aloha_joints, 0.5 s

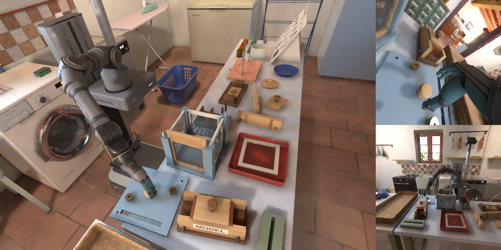R joints 79 72 54 68 -58 24 2, 506 -432 72, 9 -4 -99, 90 -42 10, 68, tips 13 -1 104, 20 80 105, 5 79 105. Torso joints 571. Base. Camera 831 -668 659, -37 64 -67, 90 42 -10
[1.385, 1.251, 0.943, 1.190, -1.017, 0.411, 0.027, 0.84, 0.013, -0.001, 0.104, 0.020, 0.080, 0.105, 0.005, 0.079, 0.105, 0.571, 0.000, 0.000, 0.000]

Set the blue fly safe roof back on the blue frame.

[1.367, 1.319, 0.906, 1.164, -1.032, 0.356, 0.008, 0.65, 0.013, 0.008, 0.104, 0.020, 0.069, 0.105, 0.005, 0.071, 0.105, 0.571, 0.000, 0.000, 0.000]
